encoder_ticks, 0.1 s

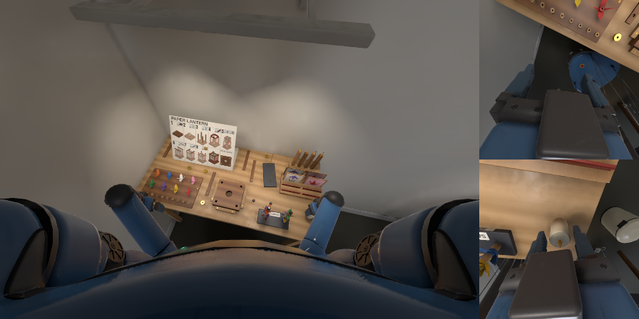R joints 37 -9 97 0 -89 -42, 317 -394 46, 0 0 -100, 8 -100 0, 54. L joints 40 -13 132 0 -112 -40, 292 396 216, 9 8 -99, 0 -100 -8, 94. Torso joints 801. Base. Camera 99 0 927, 54 0 -84, 0 -100 0
2468,1946,3156,2048,1041,1574,54,2506,1904,3544,2046,772,1588,94,801,0,0,2048

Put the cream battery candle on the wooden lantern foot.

2468,1946,3156,2048,1041,1574,14,2506,1904,3544,2046,772,1588,94,801,0,0,2048
